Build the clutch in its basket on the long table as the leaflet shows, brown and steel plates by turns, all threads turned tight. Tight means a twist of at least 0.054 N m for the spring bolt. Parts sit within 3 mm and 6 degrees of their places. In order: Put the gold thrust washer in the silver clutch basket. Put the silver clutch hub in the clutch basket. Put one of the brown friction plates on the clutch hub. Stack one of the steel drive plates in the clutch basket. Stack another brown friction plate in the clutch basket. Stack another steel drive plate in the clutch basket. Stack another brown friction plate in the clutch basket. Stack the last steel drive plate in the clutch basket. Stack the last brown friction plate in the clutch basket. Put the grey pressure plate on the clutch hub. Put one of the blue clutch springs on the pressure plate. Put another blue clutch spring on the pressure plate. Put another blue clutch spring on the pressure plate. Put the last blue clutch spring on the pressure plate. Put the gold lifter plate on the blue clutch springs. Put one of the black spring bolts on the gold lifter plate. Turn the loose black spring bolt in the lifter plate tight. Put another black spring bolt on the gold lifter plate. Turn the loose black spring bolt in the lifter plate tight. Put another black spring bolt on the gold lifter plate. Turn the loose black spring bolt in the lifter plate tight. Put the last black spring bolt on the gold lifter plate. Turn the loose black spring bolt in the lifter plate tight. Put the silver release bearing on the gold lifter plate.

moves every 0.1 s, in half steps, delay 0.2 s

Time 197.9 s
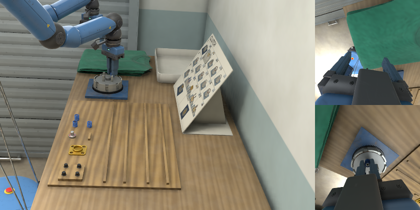C527 R465675665500600500574500432017e416613602 L433661734500600500594500465094e373621684

hold
R500500500500500500513
hold
hold
hold
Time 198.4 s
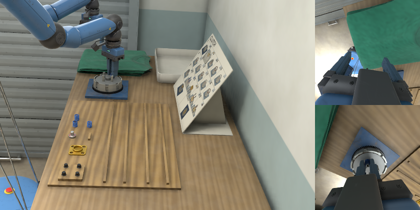C527 R465675665500600500574500432017e416613602 L433661734500600500594500465094e373621684

hold
hold
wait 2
R498482500
R496466494
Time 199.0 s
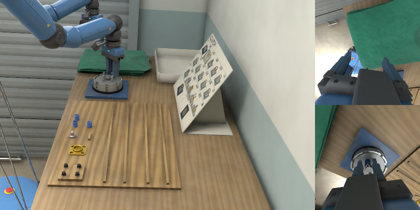C527 R465675665500600500574500432030e416613602 L433661734500600500594500465094e373621684

R490468465
R479476435
R472486414
R469496406
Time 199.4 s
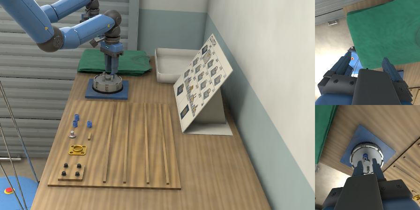C527 R462668655500600500574500433030e412618596 L433661734500600500594500465094e373621684

R469502404
R469504404
R469508404
R469510404
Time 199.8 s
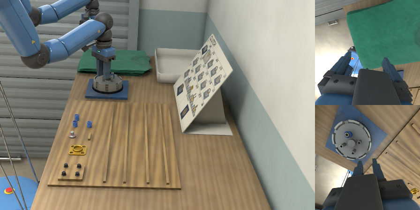C527 R455669634500600500574500433030e402628580 L433661734500600500594500465094e373621684

R469512406
R469512406
R469512406
R469510408
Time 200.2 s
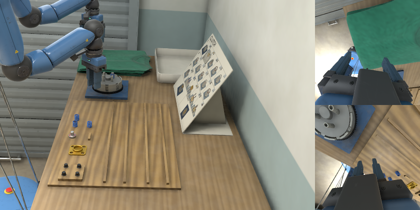C527 R448671613500600500574500432030e390632565 L433661734500600500594500465094e373621684

R469512408
R471516410
R474522421
R479526437
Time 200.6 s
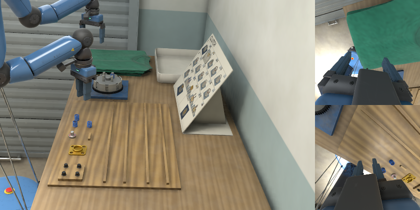C527 R442674595500600500574500433030e376633554 L433661734500600500594500465094e373621684

R488528463
R497526488
R500516500
hold
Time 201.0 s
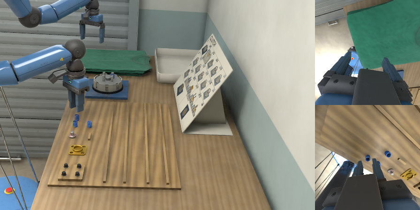C527 R439680586500600500574500433030e369632550 L433661734500600500594500465094e373621684

R500500500
hold
R500502500
R500512500
R500524500
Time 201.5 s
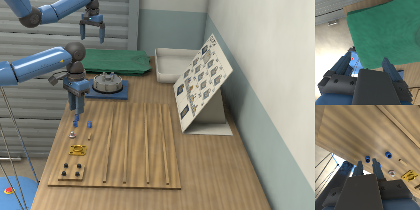C527 R439681587500600500574500432030e369632550 L433661734500600500594500465094e373621684

R500526500
R500522500
R500512500
hold
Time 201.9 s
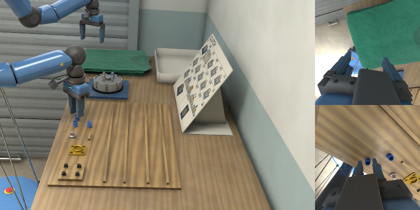C527 R439686587500600500574500432030e368632550 L433661734500600500594500465094e373621684

hold
R498500500500500500470
hold
hold
hold
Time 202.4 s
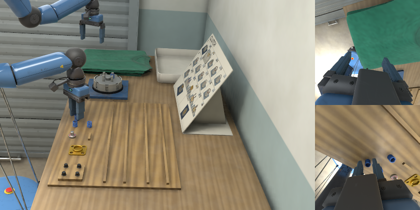C527 R439686587500600500574500432030e368632550 L433661734500600500594500465094e373621684

hold
hold
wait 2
R500486500
R502472504
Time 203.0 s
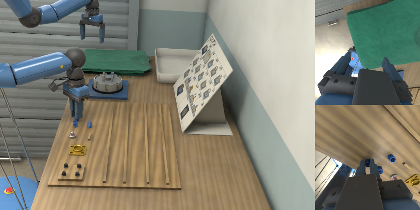C527 R439686587500600500574500432017e368632550 L433661734500600500594500465094e373621684

R508462530
R515460561
R520462581
R523470591
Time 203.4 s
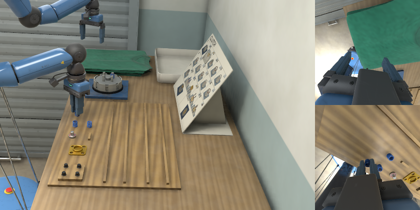C527 R441679593500600500574500432017e374633552 L433661733500600500594500465094e373621684

R523474595
R523474593
R523474593
R521474593
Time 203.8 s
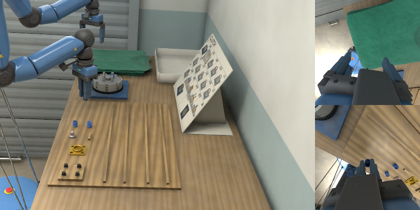C527 R445673612500600499574500432017e388633563 L433661734500600500594500465094e373621684

R521474593
R523474593
R523474593
R523478591
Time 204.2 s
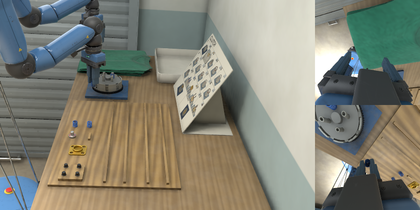C527 R450668632500600499574500432017e400629578 L433661734500600500594500465094e373621684

R520488583
R516500569
R510512541
R501516512
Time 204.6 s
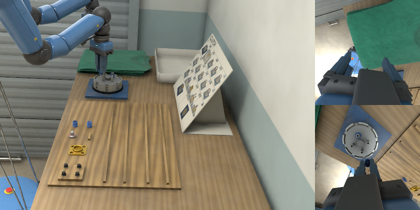C527 R455664652500600499574500432017e408622592 L433661734500600500594500465094e373621684

R500510498
R500504496
hold
hold
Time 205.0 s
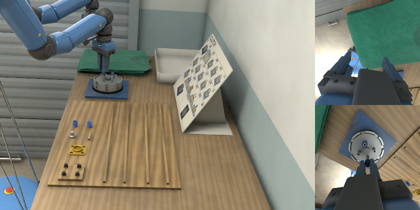C527 R456667655500600500574500432017e408621592 L433661734500600500594500465094e373621684

R500504500
R498510500
R498516498
R500522498
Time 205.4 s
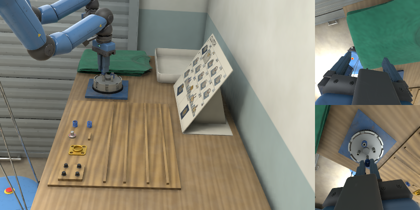C527 R456668655500600500574500432017e408621592 L433661734500600500594500465094e373621684

R500524500
R498524500
R500518500
R500514500
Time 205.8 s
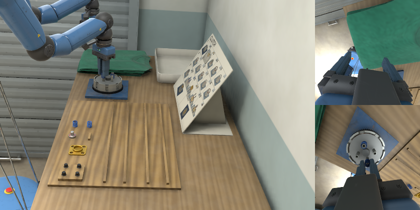C527 R456673655500600500574500432017e408622592 L433661734500600500594500465094e373621684

hold
hold
hold
R500500498500500500513
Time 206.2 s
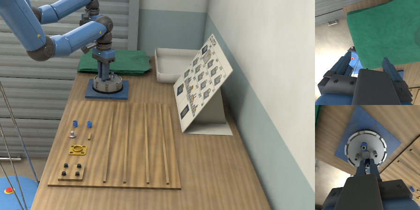C527 R456675655500600500574500432017e408622592 L433661734500600500594500465094e373621684

hold
hold
hold
hold
hold
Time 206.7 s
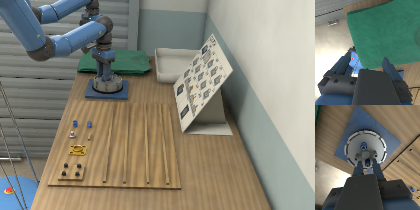C527 R456675655500600500574500432030e408622592 L433661734500600500594500465094e373621684

R498482500
R498468494500502500500
R498468462500512500500
R498476424500522500500
R497488400500528500500
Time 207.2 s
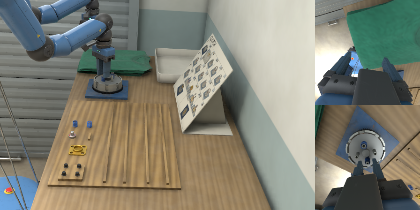C527 R456671653500600500572500431030e407623589 L433661734500600500594500465094e373621684

R496500392500530500500
R496506390500530500500
R496510390500530500500
R496512392498530500500
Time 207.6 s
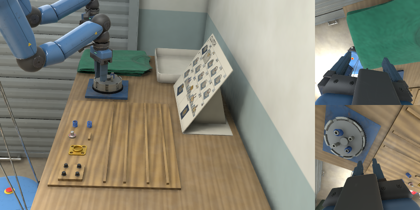C527 R455669628500600501554501416030e399630574 L433661733500600500594500465094e373621684

R496510392498530500500
R496510390498530500500
R496510390498530500500
R496512392500530500500
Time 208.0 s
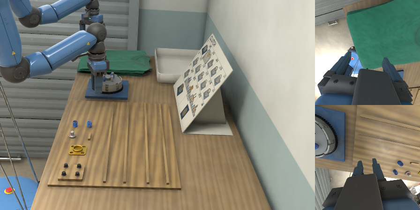C527 R454672604500600500533500406030e389633562 L433661734500600500594500465094e373621684

R496514394500530500500
R497522404498528500500
R498528422498524500500
R498530456498514500500
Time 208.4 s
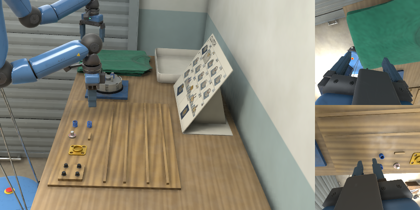C527 R453675581500600501511501401030e379633556 L433661734500600500594500465094e373621684

R501526486
R500516498
hold
hold
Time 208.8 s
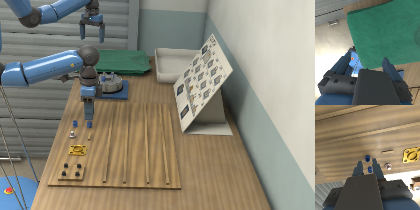C527 R453680575500600500504500400030e376633555 L433661734500600500594500465094e373621684

hold
R502512500
R502526500
R500528500
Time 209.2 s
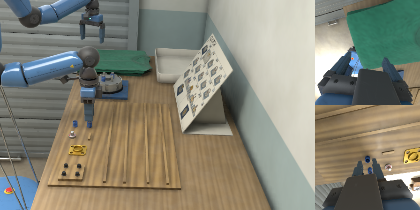C527 R453682575500600500504500400030e376633555 L433661734500600500594500465094e373621684

R498522500
R498512500
hold
hold
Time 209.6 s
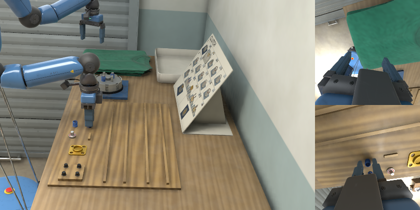C527 R453686575500600500504500400030e375633555 L433661734500600500594500465094e373621684

R500498500500500500470
hold
hold
hold
hold
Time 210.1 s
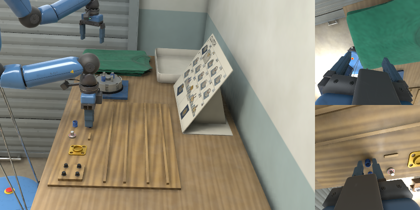C527 R453686575500600500504500400017e375633555 L433661734500600500594500465094e373621684

hold
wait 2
R500486500
R500472506500502500500
R502464536500510500500
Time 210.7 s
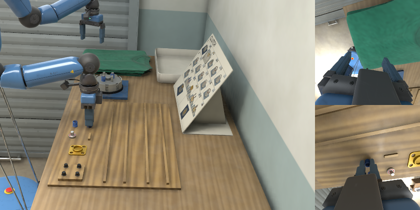C527 R453685575500600500504500400017e375633555 L433661734500600500594500465094e373621684

R502460570500520500500
R503464592500524500500
R503472602500526502500
R502476606502526502500
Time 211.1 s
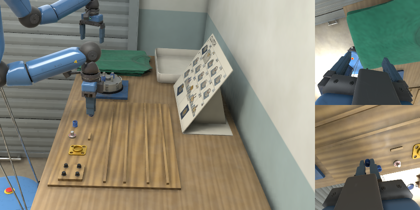C527 R453676591501600499489499401017e381633557 L433661734500600500594500465094e373621684

R502476606502526500500
R503476604502526500500
R504476606502526500500
R504476606502526500500
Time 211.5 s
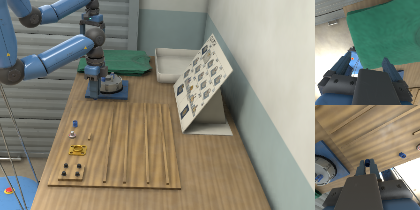C527 R454672612500600500472500404017e392632565 L433661734500600500594500465094e373621684

R502476606500526500500
R503478604500526500500
R503478604502526500500
R502478606502526500500
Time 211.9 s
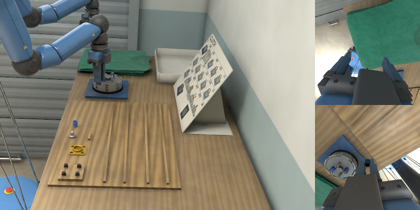C527 R455666639500600499451499413017e402628579 L433661734500600500594500465094e373621684

R503482604502526500500
R503494594502524500500
R502506580502520500500
R502516546502512500500
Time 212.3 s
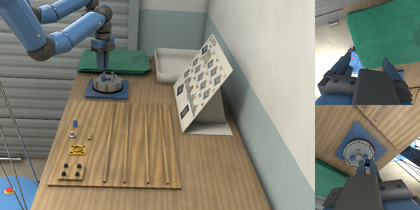C527 R455664661500600499435499424017e409620595 L433661734500600500594500465094e373621684

R501520512
hold
R500502496
R500500498
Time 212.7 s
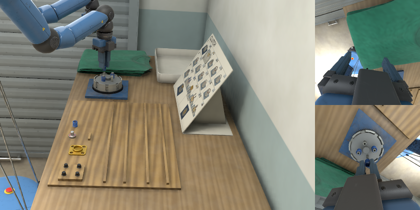C527 R455667665500600500433500426017e410617599 L433661734500600500594500465094e373621684

hold
hold
hold
R500504500
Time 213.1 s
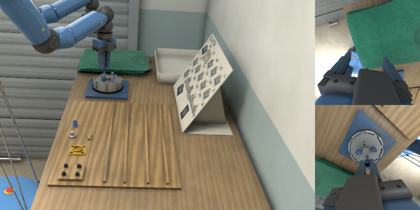C527 R456667664500600500433500426017e410617599 L433661734500600500594500465094e373621684

R500510498
R498516500
R498522500
R500524500
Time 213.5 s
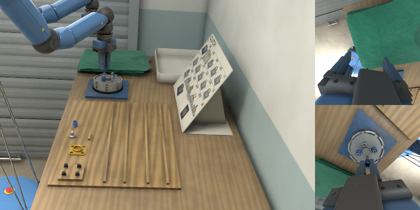C527 R455670664500600500433500426017e410617599 L433661734500600500594500465094e373621684

R500522500
R500518498
R500514500
hold
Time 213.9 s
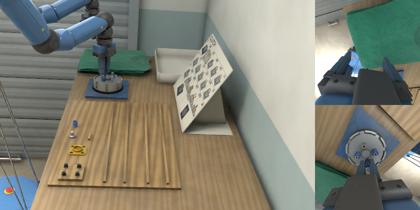C527 R456674664500600500433500426017e410617599 L433661734500600500594500465094e373621684

hold
hold
hold
R500500498500500498513
hold
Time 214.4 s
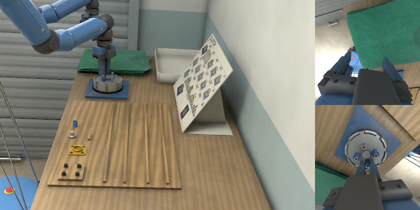C527 R456675664500600500433500426017e410617599 L433661734500600500594500465094e373621684

R498500500
hold
hold
hold
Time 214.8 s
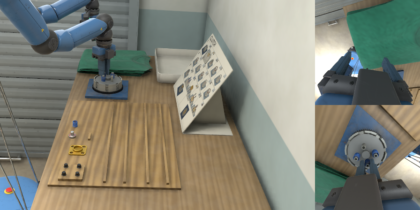C527 R455675664500600500433501426030e410618598 L433661734500600500594500465094e373621684

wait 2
R500482500
R498468494
R494468462
R488476425
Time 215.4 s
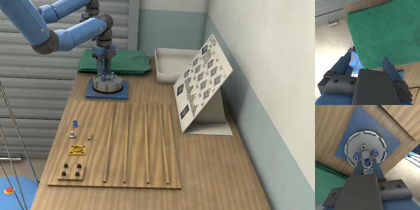C527 R455672664501600500433501426030e409618598 L433661734500600500594500465094e373621684

R483486401
R480496393
R480504391
R482508391
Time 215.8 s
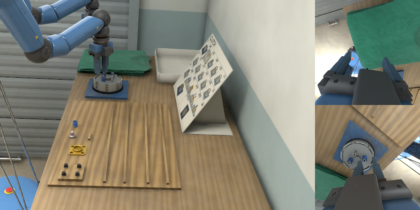C527 R452668644501600501433501426030e402626583 L433661734500600500594500465094e373621684

R482510391498500502500
R482510393
R480510393
R480510391
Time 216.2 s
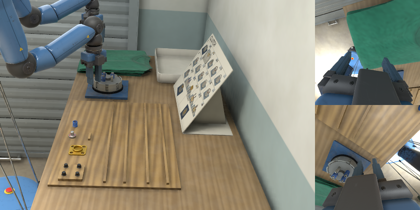C527 R448670624500600501433501426030e392632567 L433661734500600500594500465094e373621684

R482510391
R482510393
R481512395
R481514395
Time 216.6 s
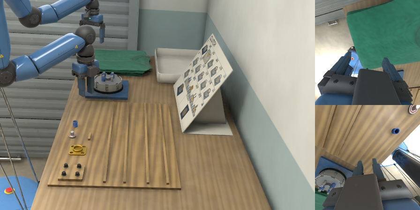C527 R444672600500600501433501426030e378633555 L433661734500600500594500465094e373621684

R483522405
R486528423
R494530456
R499526484
